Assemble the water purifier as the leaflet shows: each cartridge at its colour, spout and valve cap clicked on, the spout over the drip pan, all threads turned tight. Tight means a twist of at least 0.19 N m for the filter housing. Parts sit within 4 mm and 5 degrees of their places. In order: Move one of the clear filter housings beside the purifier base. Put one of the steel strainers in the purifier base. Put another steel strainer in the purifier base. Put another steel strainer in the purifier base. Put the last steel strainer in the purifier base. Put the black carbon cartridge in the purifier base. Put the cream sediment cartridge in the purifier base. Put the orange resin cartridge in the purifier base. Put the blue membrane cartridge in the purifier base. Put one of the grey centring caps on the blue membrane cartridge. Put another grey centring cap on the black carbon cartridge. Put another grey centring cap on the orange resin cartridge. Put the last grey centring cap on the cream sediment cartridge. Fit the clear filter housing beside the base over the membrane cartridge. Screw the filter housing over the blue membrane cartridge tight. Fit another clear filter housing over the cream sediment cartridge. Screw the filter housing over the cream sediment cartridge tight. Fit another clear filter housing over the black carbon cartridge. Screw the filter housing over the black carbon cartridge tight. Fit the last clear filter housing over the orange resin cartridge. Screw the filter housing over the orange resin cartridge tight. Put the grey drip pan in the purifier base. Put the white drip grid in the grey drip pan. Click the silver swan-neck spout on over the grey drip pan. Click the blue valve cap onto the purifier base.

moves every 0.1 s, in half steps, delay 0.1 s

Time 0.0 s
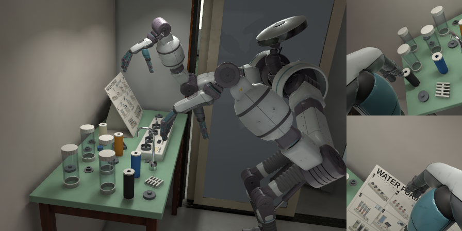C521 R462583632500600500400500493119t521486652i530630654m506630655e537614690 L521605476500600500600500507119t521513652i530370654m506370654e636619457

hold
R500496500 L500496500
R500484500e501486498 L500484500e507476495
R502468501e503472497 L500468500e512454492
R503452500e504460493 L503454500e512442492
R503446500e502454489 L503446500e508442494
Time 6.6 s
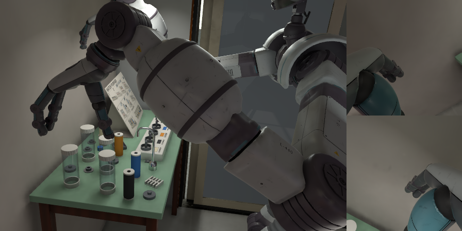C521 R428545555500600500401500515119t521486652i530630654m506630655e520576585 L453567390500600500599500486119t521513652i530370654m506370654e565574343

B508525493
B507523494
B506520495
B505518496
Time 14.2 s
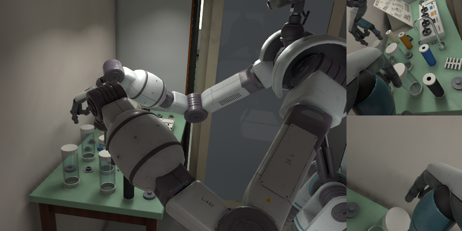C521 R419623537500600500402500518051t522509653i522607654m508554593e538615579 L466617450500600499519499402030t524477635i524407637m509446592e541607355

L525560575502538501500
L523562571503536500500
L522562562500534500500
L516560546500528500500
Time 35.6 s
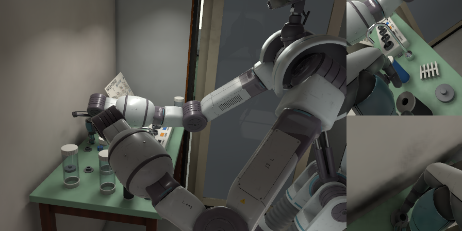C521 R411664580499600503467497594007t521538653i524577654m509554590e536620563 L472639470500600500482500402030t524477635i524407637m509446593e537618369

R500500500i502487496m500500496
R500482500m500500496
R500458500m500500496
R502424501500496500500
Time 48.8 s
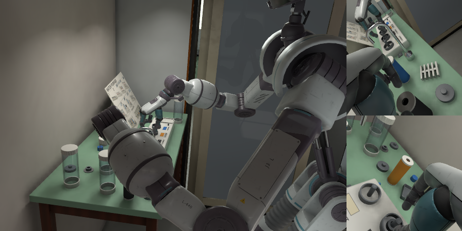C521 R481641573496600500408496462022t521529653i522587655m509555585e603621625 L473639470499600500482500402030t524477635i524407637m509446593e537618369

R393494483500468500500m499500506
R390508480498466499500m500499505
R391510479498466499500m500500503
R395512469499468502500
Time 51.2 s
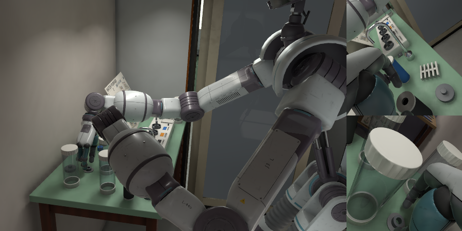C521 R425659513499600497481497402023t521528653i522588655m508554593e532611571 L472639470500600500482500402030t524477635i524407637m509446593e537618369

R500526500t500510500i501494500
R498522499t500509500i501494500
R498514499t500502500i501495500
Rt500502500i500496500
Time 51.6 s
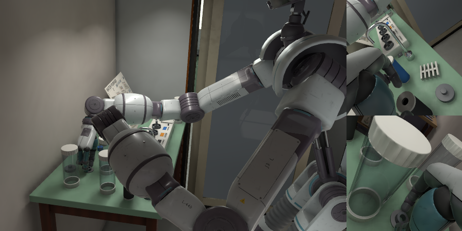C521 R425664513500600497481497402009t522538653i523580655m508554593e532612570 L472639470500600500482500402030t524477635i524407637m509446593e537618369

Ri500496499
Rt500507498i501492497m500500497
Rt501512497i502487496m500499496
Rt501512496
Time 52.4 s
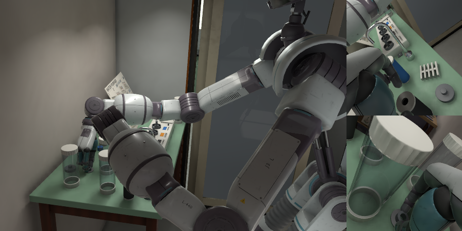C521 R425664513500600497481497402006t522539652i523578655m509554586e533612570 L472639470500600500482500402030t524477635i524407637m509446593e537618369

R502418507500510500500
R508400515500520500500m500500496
R520398531500526500500
R533408547500526500500t500512497m500501497
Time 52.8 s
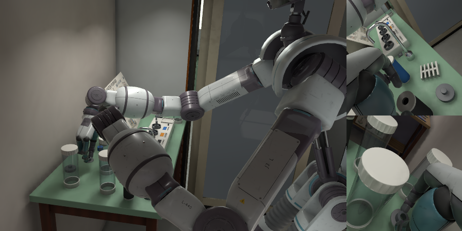C521 R426647515499600497472497404006t522539652i523578655m509554582e535611578 L472639470500600500482500402030t524477635i524407637m509446593e537618369

R544430568498526499500
R554454584498528499500
R565478589498528499500
R574486586498528499500e585522585
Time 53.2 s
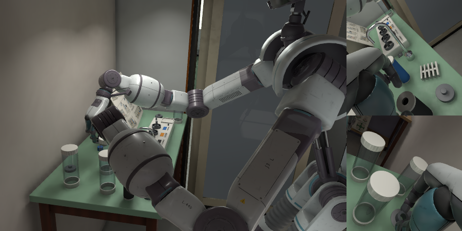C521 R435634529498600497454497411007t522539653i523578655m509555580e547614594 L472640470500600500482500402030t524477635i524407637m509446593e537618369

R583490575500528497500
R592490565500526497500
R600488550500526500500
R607490538500528500500
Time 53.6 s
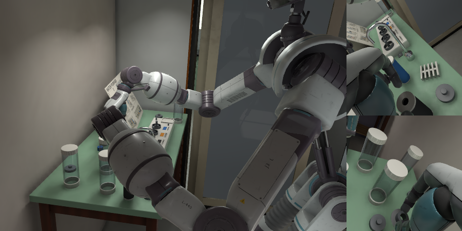C521 R453631544498600497437497422007t522539653i523578655m509555580e567618610 L472639470500600500482500402030t524477635i524407637m509446593e537618369

R611498528500528497500
R608510523500526497500
R590534515500524497500
R567556511500522497500
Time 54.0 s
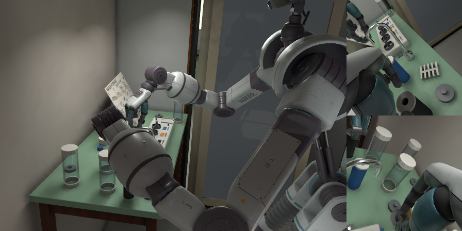C521 R475631550497600498423496436007t522539653i523578655m509555580e589622620 L472639470500600500482500402030t524477635i524407637m509446593e537618369

R537562506500516497500
R514550502
R500528500
R498512499
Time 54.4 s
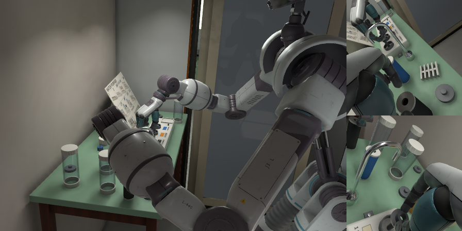C521 R482642551498600498417497444007t522539653i523578655m509555580e597625620 L472639470499600500482500402030t524477635i524407637m509446593e537618369

hold
hold
R502504501500500503500
R502510501
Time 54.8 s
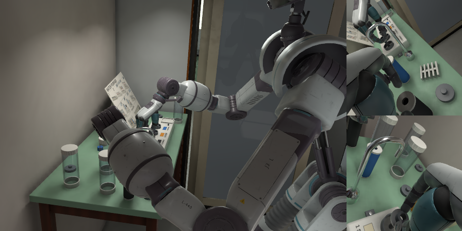C521 R482643551498600498418497443007t522539653i523578655m509555580e598625620 L472639470499600500482500402030t524477635i524407637m509446593e537618369

R502518501
R500524500
R500528500
R500526500
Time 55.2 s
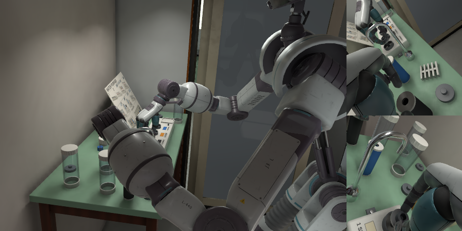C521 R482647551497600498418496443007t522539653i523578655m509555580e600626619 L472639470500600500482500402030t524477635i524407637m509446593e537618369

R500518500
R500510500
hold
hold
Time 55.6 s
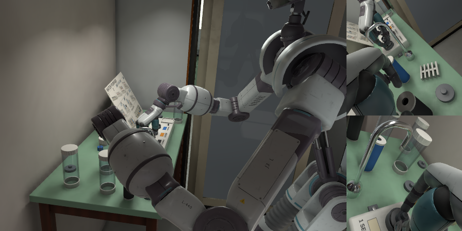C521 R482650552497600498418496443007t522539653i523578655m509555580e601627619 L472639470500600500482500402030t524477635i524407637m509446593e537618369

R500500500
hold
Rt500509498i502489497m500500499 L500502500t500498498i500502498
Rt500503499i501496499 L498514499t500495498i501505498
R500498500t500499500i500501500m500500501 L497526500t500492498i501508499
Rm500500501 L497530500t500490499i501505500
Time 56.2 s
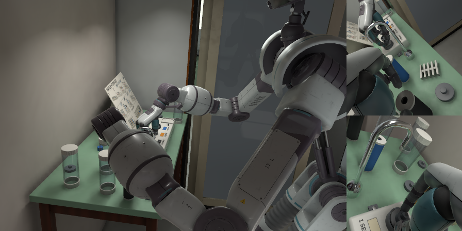C521 R482650552497600498418496443008t522538653i524578655m509555579e601627619 L472642470500600500482500402024t524473634i525411635m509446593e538619369

Rt500499500i499501500 L499524502i501505500
Rt500499500i500501500 L500516500t500503500i500501500
R500496500t500497500i499503500 L500510500t501500499i501506498m500500499
R500478500t500494500i499506500m500500502e496500499 Lt501495497i501510496m500500496
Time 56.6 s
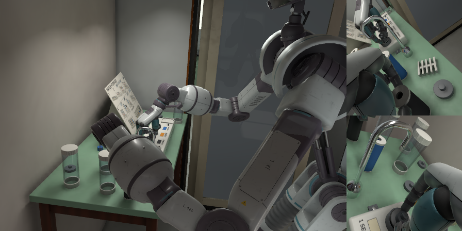C521 R482650552497600498418496443011t522537653i523580655m509555580e600627619 L472646470500600500482500402020t524471633i525414635m509446592e539620369

R497456503i499505500m500501505 L500502500t501489496i502511495
R491432516m500499505 Lt501490497i502509497m500500496
R481418534m500497507 L503496500t501488497i502512496m500500496
R469416553501502498500i500499500m500498506 L505478504500498500500m500500496
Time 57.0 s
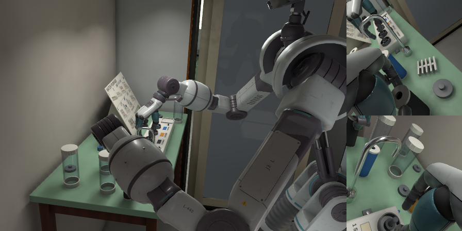C521 R480637555496600498418496443018t521532653i522585655m509554586e596623621 L472646470500600500482500402017t525469633i526416635m509446587e539620369

R460424566m500499505 L514460512500496500500m500500496
R455432572500502497500 L539450532500488500500m500500496
R455436575500502497500m500501503 L566454552500478500500
R455438575501502498500 L582464567501474498500m500500496
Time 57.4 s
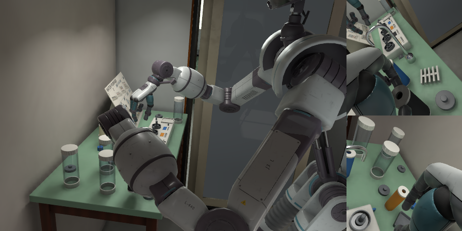C521 R472622569498600499417498445017t521532653i523584655m509553591e588614626 L479637476499600499490499400017t525468633i526416635m509446582e539620369

R457438576501502498500 L588472569501474498500
R454440577501502498500 L590478571501474498500
R454440577501502498500 L588480572500474500500m500498498
R456444571501502498500 L586484575500476500500e509542550
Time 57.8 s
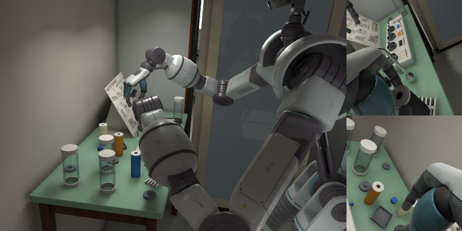C521 R462610585499600499416499445017t521532653i523584655m509554592e580606628 L497632491500600499510499400017t525468633i526416635m509445579e542625374

R460448566 L582482580503476500500e506546566
R469460553503502500500 L572482587503476500500e497546582
R478470537 L558480594500474500500
R490484518 L541478602500474500500
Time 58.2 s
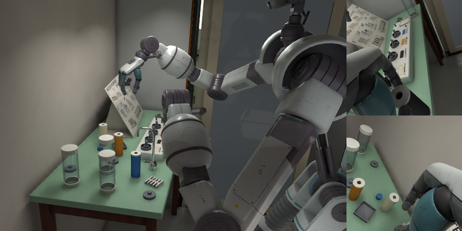C521 R456601596500600500416500446017t521532653i523584655m509554592e573599629 L512629508500600500528500404018t525468633i526416635m509444578e541634390

L520478608500474500500
R500502500 L497480609500474500500
L476478609502476501500
L457480603502476501500
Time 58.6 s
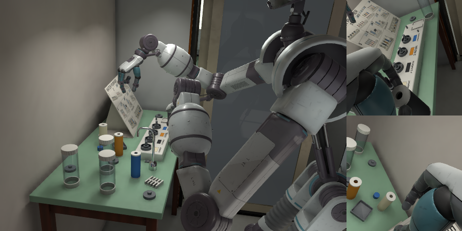C521 R455600597500600500416500446017t521532653i523584655m509554592e573599629 L512624531500600500545500411018t525468633i526416635m509444578e534638417

L445482598502474501500e440460586
L437484593502474501500e411426555
L431484591500474503500e404408543
L428490588502474501500e433430561
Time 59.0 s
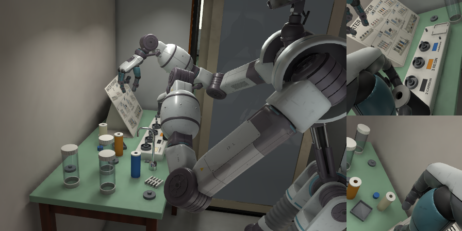C521 R455600597500600500415500447017t521532653i523584655m509554592e573599630 L500621551500600499561499421018t525468633i526416635m509444578e518625432

L429492587502474501500e465458576
L435500584502476501500
L441504576502480501500
L458518551502486501500
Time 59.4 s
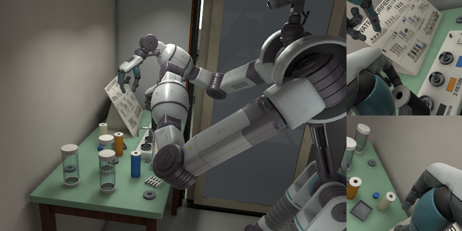C521 R455600597500600500415500447017t521532653i523584655m509554592e573599630 L487620568501600499574499432018t525468633i526416635m509444578e513618448

L475528526503492503500
L489522506
hold
hold
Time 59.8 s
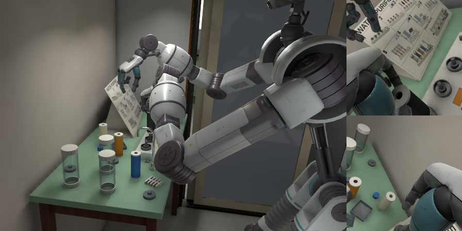C521 R455600596500600500416500447017t521532653i523584655m509554592e573599630 L484624572500600500576500435018t525468633i526416635m509444578e515619451

L500502500500500500500
hold
L498504499
L498508499500498503500
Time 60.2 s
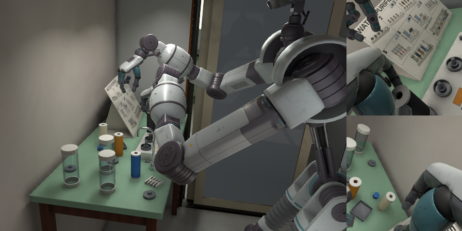C521 R455600597500600500415500447017t521532653i523584655m509554592e573599630 L484625572500600500576500435018t525468633i526416635m509444578e515619450

R500500500 L498514499
L500518500
L500520500
L500520500
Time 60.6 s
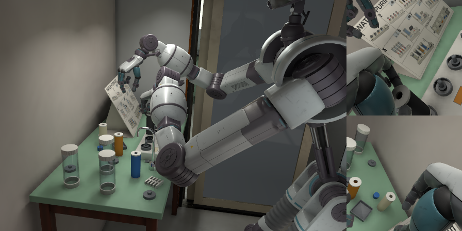C521 R455600597500600500415500447017t521532653i523584655m509554592e573599629 L483628572499600500577501436018t525468633i526416635m509444578e516621449

L500520500
L501518498
L501514498
L500508500
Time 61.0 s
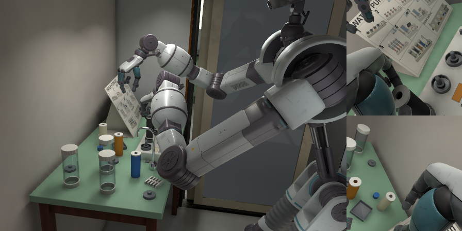C521 R455600597500600500415500447017t521532653i523584655m509554592e573599630 L484632571499600500577501436018t525468633i526416635m509444578e517623448

hold
L500502500
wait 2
Rt500499501i500502500
Rt500489503i499513502
Rt500474503i499528502
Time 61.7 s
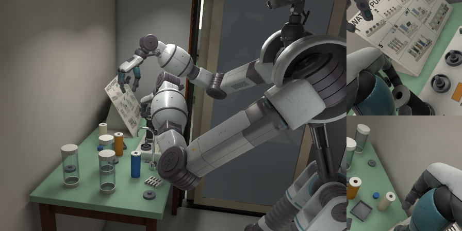C521 R455600597500600500415500447022t521529654i522588656m509554592e573599630 L484632571499600500577501436018t525468633i526416635m509444578e517623448

Rt500464500i499538498
Rt500466496i500531495
Rt500478496i500518496
hold
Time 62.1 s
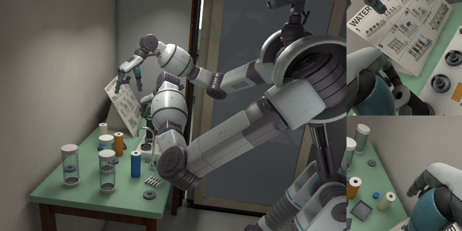C521 R455600597500600500415500447080t521490653i521627653m509554592e573599630 L484632571499600500577501436018t525468633i526416635m509444578e517623448

hold
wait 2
Rt500504501 Li502512496
R496504499500504500500t500508501i500497501 Lt500495498i501506498
R491510495500506500500t500511501i500493502 L500500500t500501500i500501500
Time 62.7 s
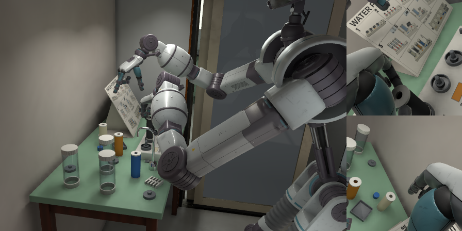C521 R455601597500600500415500447081t522490653i521629653m509554592e573599629 L484632571499600500577501436018t525468633i526416635m509444578e517623448

R485518490500510500500t500512501i500490502 Li500499500
R481522486500514500500t500511500i500489501 Lt500501500
R479524484500516500500t500511500i500490500 Lt500501500i500499500
R479524484500514500500t500511500i500490500 Lt500502500i500499500
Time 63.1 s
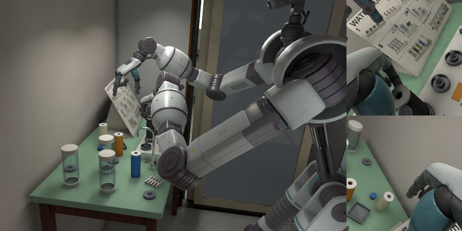C521 R451605594500600500411500455060t522504653i521615655m509554592e571601627 L484632571499600500577501436021t525470633i525414635m509444578e517623448

R479522484500514500500t500510497i500490500 Lt500506501i499495499m500500502
R478522486500516500500t501511490i500489496 L500496500t500508501i499493499m500501507
R478522486499516502500t502511483i501490491 L500476500t500505500i499494500m500502509
R478524483500514503500t502507485i502491486 L500454494t500501499i500498500m500502509e482478505
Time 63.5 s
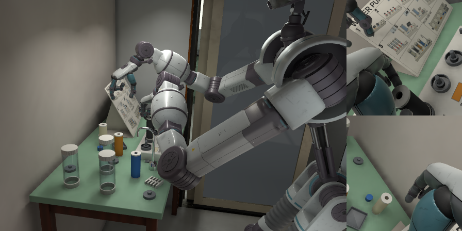C521 R447609591500600499406500465037t523519644i522601651m509554592e569604624 L484631571499600500577501436030t524477634i524408634m509445584e517622449

R479524482502514501500t501503491i501496492 L502436467m500500507
R479522484502514501500i501497492 L504434435t500499500i500501500m500500505e475478456
R479522484500516500500t498500500i501498495 L505446406e463468417
R479522482500516500500t500500499 L506464393m500500502e471472397
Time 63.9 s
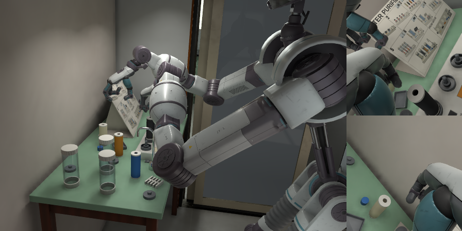C521 R443614588500600499403500475031t524522636i524594639m509554592e567606621 L485618560498600501577502436029t524476633i525408635m509446592e511617440

R479524482500516500500t501500500 L505480385e490488393
R479524484502514501500t501500500 L507490383498500499500e507502395
R481524486502514501500 L508494385e516506391
R478522486502514501500 L508496385e521502391
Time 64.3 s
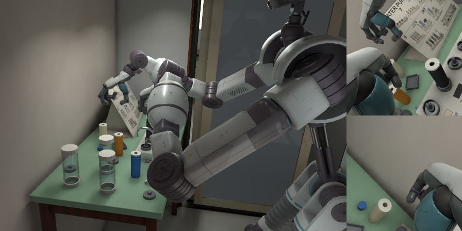C521 R438619584500600500401500486031t524523636i524594637m509554592e564609617 L486615537497600501577503436029t524476633i525408635m509446593e512616418

R479524484500516500500 L507500383e527500388
R480526483500516500500 L505502382500500500500e532498385
R481526486500514500500 L507506383e539496380
R479524487502514501500 L508510385
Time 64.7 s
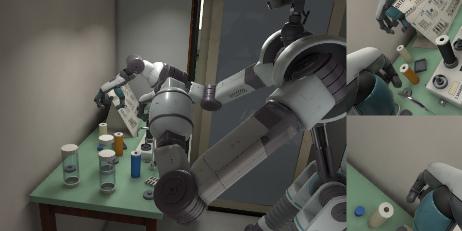C521 R434624581500600499400500497031t524523636i524594637m509554592e562612612 L488615513497600501576504436029t524476633i525408635m509446593e519616394

R481524486502514501500 L507520386
R482526487500516500500 L507532389e575498385
R483528485500516500500 L506548396e586502390
R483528485502514501500 L507560405e588494394
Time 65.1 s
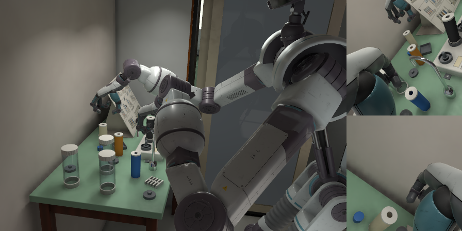C521 R430629579500600499400500508031t524523636i524594637m509554592e559614608 L489621491497600501576503436029t524476633i525408635m509446593e533615370

R485532490503514500500 L505576416500500500500e587488401
R487530491500514500500 L504588432e582488415
R490532494500512500500 L502602449
R494534498500508500500 L502606462
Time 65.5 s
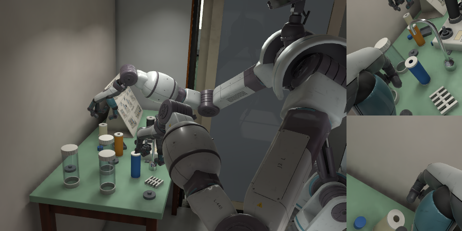C521 R427636576500600499401500517031t524523636i524594637m509554592e558617604 L490639476497600501576503435029t524476633i525408635m509446593e550613353

R497528500 L503604476
R500520500502502501500 L502596486502500501500
L501578493
R501504498 L500556497
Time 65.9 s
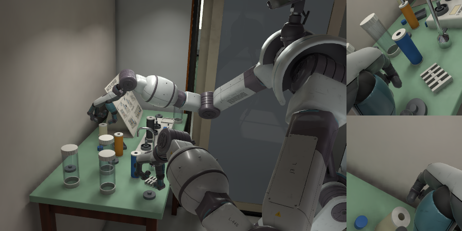C521 R427640576500600500402500519031t524523636i524594637m509554592e559619603 L490658472497600502576504435029t524476633i525408635m509446593e560616350

L500528500
hold
hold
hold
R500514500t500501498i500498498
